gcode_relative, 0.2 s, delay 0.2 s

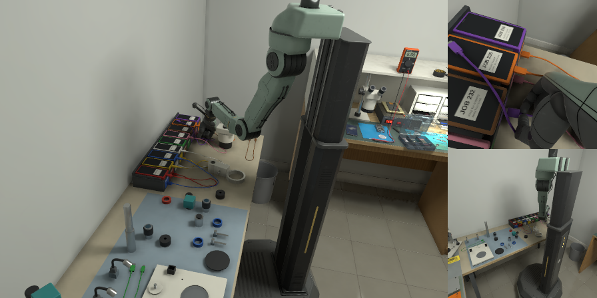R 369 -515 775, 43 30 -85, -38 -79 -47, 0, tips 20 45 128, 25 64 131, 8 53 80, -13 50 72. Base. Camera 406 1177 1745, -9 -85 -52, -100 7 6

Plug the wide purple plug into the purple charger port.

G91 G1 X2.0 Y0.1 Z-0.5
M100 (thumb) 0.1 5.3 -2.6
M100 (index) 1.0 -4.6 -2.6
M100 (middle) 0.0 0.4 -1.3
